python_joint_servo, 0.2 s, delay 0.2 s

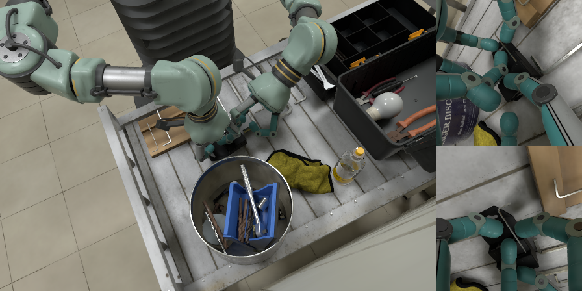R joints 77 21 -89 81 -131 101 81, 545 -87 15, -1 3 -100, -62 79 3, 15, tips 0 -16 133, 14 8 132, -13 7 132. L joints 40 13 -32 84 -136 91 169, 552 -27 37, 10 -79 -61, -92 15 -35, 10, tips 0 1 147, 16 -9 107, -16 -9 108. Torso joints 207. Base. Camera 858 -147 643, -43 9 -90, 44 89 -12
right.servo_j([1.347, 0.367, -1.549, 1.416, -2.293, 1.758, 1.418])
right.gripper.move(0.015)
right.move_thumb(0.000, -0.016, 0.133)
right.move_index(0.014, 0.008, 0.132)
right.move_middle(-0.013, 0.007, 0.132)
left.servo_j([0.696, 0.231, -0.555, 1.470, -2.376, 1.592, 2.944])
left.gripper.move(0.010)
left.move_thumb(0.000, 0.001, 0.147)
left.move_index(0.016, -0.009, 0.107)
left.move_middle(-0.016, -0.009, 0.108)
torso.move(0.207)
base.move(0.000, 0.000, 0.000)

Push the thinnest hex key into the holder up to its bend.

right.servo_j([1.365, 0.387, -1.532, 1.442, -2.274, 1.770, 1.414])
right.gripper.move(0.018)
right.move_middle(-0.017, 0.010, 0.133)
left.servo_j([0.690, 0.227, -0.570, 1.452, -2.389, 1.593, 2.943])
left.gripper.move(0.027)
left.move_thumb(0.000, 0.024, 0.155)
left.move_index(0.017, -0.010, 0.110)
left.move_middle(-0.016, -0.010, 0.108)
